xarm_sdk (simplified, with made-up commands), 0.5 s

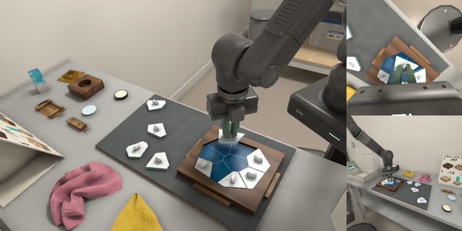R 477 -45 882, 0 0 -100, -95 32 0, 12. Base. Camera 787 331 1386, -29 -68 -67, -88 47 -10
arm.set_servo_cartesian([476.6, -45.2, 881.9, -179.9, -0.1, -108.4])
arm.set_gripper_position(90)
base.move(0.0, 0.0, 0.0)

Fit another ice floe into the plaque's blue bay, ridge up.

arm.set_servo_cartesian([458.6, -18.8, 862.3, -180.0, 0.1, -118.1])
arm.set_gripper_position(0)
base.move(-0.1, 0.2, 0.0)
